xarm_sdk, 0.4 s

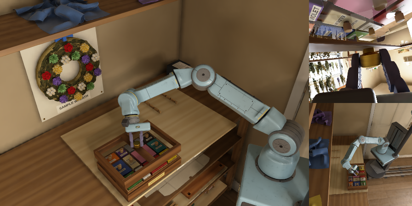R 641 193 149, -36 64 -69, -90 -44 6, 29. Camera 243 956 1015, 29 -74 -60, -93 -37 0
arm.set_servo_cartesian([640.6, 193.4, 149.0, 175.4, 46.6, -67.1])
arm.set_gripper_position(339)

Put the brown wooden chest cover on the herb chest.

arm.set_servo_cartesian([639.4, 193.7, 138.6, 175.6, 46.8, -66.5])
arm.set_gripper_position(6)
